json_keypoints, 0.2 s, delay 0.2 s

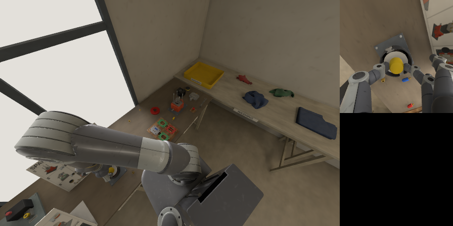R 375 363 901, 5 -1 -100, 97 -24 5, 33, tips 0 -29 175, 30 94 176, 0 27 178, -30 95 176. Base. Camera 0 113 1786, 48 -35 -80, -59 -81 0
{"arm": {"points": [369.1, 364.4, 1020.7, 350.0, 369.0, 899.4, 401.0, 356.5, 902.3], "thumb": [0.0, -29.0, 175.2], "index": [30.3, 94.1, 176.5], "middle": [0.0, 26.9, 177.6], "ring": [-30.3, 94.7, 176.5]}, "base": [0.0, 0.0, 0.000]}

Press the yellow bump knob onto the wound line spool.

{"arm": {"points": [368.6, 363.7, 1016.3, 356.9, 366.5, 895.5, 392.9, 357.6, 897.5], "thumb": [0.0, 3.0, 161.2], "index": [30.3, 95.1, 176.5], "middle": [0.0, -21.1, 151.6], "ring": [-30.3, 94.3, 176.7]}}
